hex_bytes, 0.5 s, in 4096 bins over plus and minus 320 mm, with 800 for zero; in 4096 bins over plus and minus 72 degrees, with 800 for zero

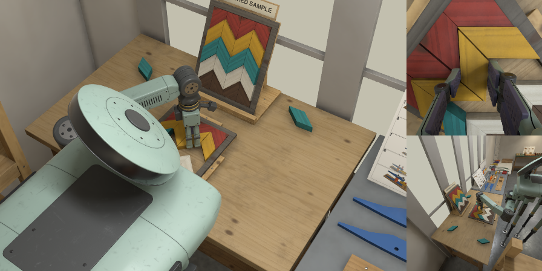R -82 1286 1156, 1 100 0, 18 0 -98, 41. Base. Camera 2177, -3 74 67, 100 3 0

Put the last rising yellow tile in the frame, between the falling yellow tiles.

8107F78027FF7FC800B23800800800
